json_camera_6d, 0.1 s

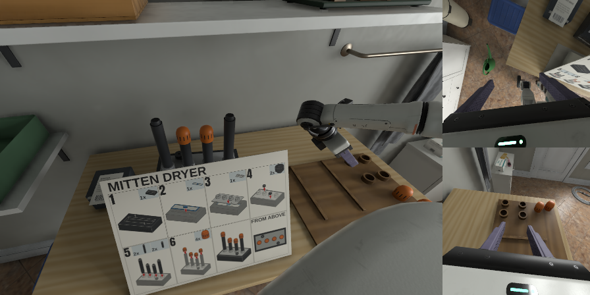R 422 27 637, 72 44 54, 16 66 -74, 61. L -385 193 231, 0 74 67, 73 -46 51, 128. Base. Head -32 42. Camera 574, 0 -74 -67
{"right": {"position": [0.422, 0.027, 0.637], "rotation": [0.679, -0.614, -0.402, 0.157, 0.656, -0.738], "gripper": 0.061}, "left": {"position": [-0.385, 0.193, 0.231], "rotation": [-0.687, -0.486, 0.540, 0.726, -0.460, 0.511], "gripper": 0.128}, "base": [0.000, 0.000, 0.000], "head": [-0.559, 0.734]}

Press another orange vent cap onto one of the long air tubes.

{"right": {"position": [0.452, 0.043, 0.640], "rotation": [0.636, -0.581, -0.508, 0.013, 0.667, -0.745], "gripper": 0.061}, "left": {"position": [-0.385, 0.193, 0.231], "rotation": [-0.687, -0.486, 0.540, 0.726, -0.459, 0.511], "gripper": 0.128}, "base": [0.000, 0.000, 0.000], "head": [-0.559, 0.734]}
